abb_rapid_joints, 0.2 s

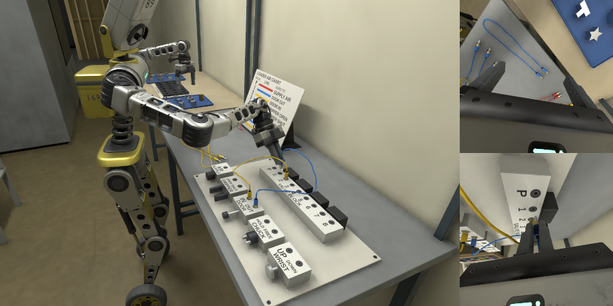R joints 72 35 -77 80 40 -95 98, 583 -294 978, 32 -49 -81, 83 55 0, 11. L joints 108 106 -95 125 93 -103 -21, 260 440 1067, 0 0 -100, 64 77 0, 110. Torso joints 477. Base. Camera 282 -1121 1491, 12 86 -49, 99 -14 0
T_ROB_R: MoveAbsJ [71.9,34.9,-77.2,79.9,39.7,-95.4,98.3], vmax, fine, tool0;
T_ROB_R: g_MoveTo 11.0;
T_ROB_L: MoveAbsJ [108.0,106.3,-94.8,125.0,93.1,-103.1,-20.6], vmax, fine, tool0;
T_ROB_L: g_MoveTo 110.0;
Set_torso [476.8];
Set_base [0.0,0.0,0.0];

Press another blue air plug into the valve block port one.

T_ROB_R: MoveAbsJ [70.4,34.8,-77.5,79.5,38.7,-94.1,99.0], vmax, fine, tool0;
T_ROB_R: g_MoveTo 0.0;
